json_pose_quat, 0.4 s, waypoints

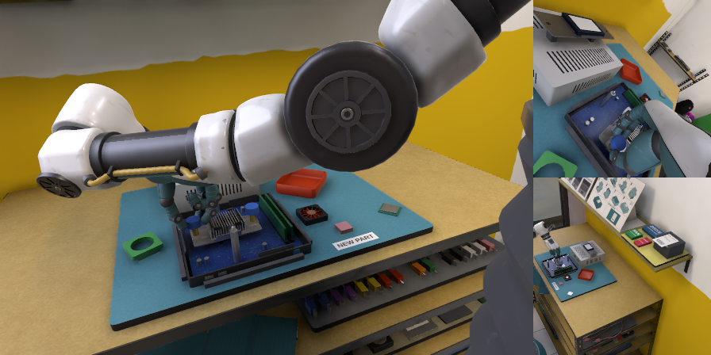R 502 -298 68, -1 0 -100, -57 -82 1, 21, tips 15 26 125, 24 61 126, 6 63 126, -10 40 66, -21 39 60. Base. Camera 234 118 356, 28 -86 -42, -96 -27 -7
{"arm": {"position": [0.502, -0.298, 0.068], "rotation": [0.003, 0.954, -0.301, -0.003], "gripper": 0.021, "thumb": [0.015, 0.026, 0.125], "index": [0.024, 0.061, 0.126], "middle": [0.006, 0.063, 0.126], "ring": [-0.010, 0.040, 0.066], "little": [-0.021, 0.039, 0.060]}, "base": [0.000, 0.000, 0.000]}

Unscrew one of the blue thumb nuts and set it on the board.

{"arm": {"position": [0.503, -0.297, 0.068], "rotation": [-0.002, 0.974, -0.225, 0.001], "gripper": 0.003, "thumb": [0.016, 0.039, 0.121], "index": [0.023, 0.056, 0.124], "middle": [0.006, 0.056, 0.124], "ring": [-0.010, 0.040, 0.063], "little": [-0.020, 0.039, 0.056]}}
